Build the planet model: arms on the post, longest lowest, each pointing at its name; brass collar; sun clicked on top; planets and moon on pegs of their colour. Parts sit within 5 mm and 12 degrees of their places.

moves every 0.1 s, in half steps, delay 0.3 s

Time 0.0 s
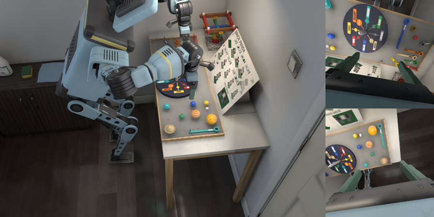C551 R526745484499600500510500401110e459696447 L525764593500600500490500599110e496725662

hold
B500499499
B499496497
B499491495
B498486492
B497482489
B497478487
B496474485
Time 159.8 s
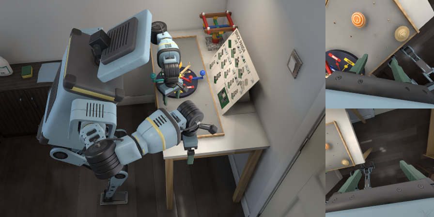C551 R519745404499600500510500401110e452696367 L506793500500600500419500441066e492740575

L494544440
L499530468
L500516488
L500506496
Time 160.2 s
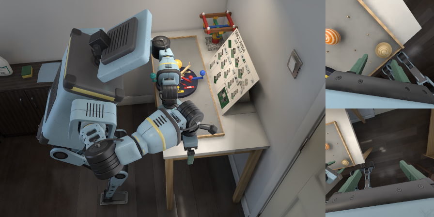C551 R519745404499600500510500401110e452696367 L504804482500600500419500441066e494746560

hold
hold
hold
L500524500500500500497e498508500
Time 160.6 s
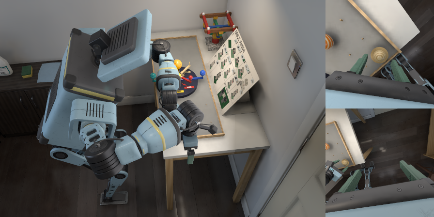C551 R519745404499600500510500401110e452696367 L504807479500600499419500441066e493748555

L500544500e498516498
L502542500
L502530500
L500514500
hold
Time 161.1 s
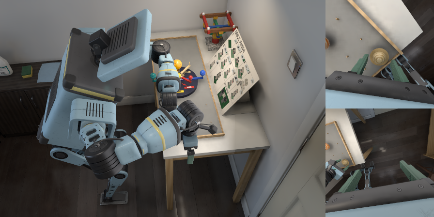C551 R519745404499600500510500401110e452695367 L504812479500600499419500441063e493750555

L500500500
L500500500500500500497
hold
L500500500500500500497
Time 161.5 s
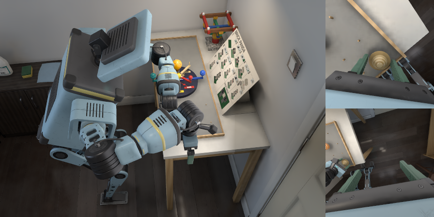C551 R519745404499600500510500401110e452696367 L504816479500600499419500441063e493752555

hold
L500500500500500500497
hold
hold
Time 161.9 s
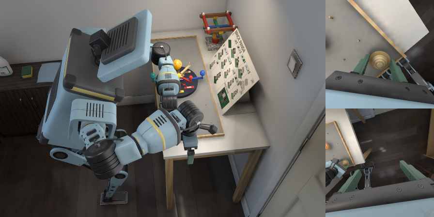C551 R519745404499600500510500401110e452696367 L504816479500600499419500441056e493752555

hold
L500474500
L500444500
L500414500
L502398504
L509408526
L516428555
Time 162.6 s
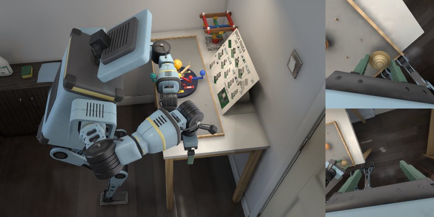C551 R519745404499600500510500401110e452696367 L504810479500600499419500441057e493749555

L524444583
L527452601
L531456609
L531460611
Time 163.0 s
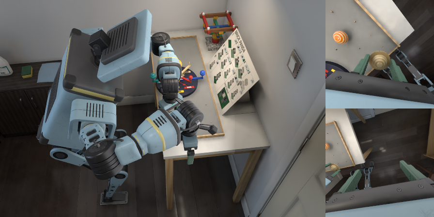C551 R519745404499600500510500401110e452696367 L506790485501600499419500441057e494738561

L531466613
L533470615
L533472615e462488581
L533476615e460486573
